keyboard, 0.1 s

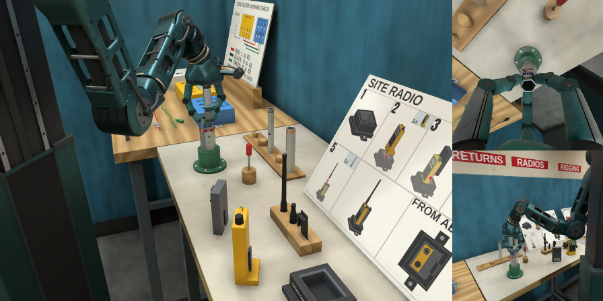R -68 340 952, -2 100 1, -76 -1 -65, 26, tips 0 -20 153, 20 11 152, -18 11 152. Base. Camera 482, -2 42 91, 100 5 0

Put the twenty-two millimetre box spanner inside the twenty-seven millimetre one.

> z7 index 0 0 1
